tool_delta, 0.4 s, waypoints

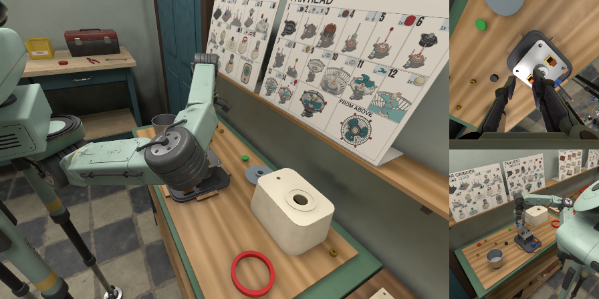R -50 432 684, -1 100 -1, -36 -1 -93, 32. Base. Camera 615, 2 58 81, 100 -3 0

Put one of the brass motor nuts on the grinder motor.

R465407542501500411500 B500500500
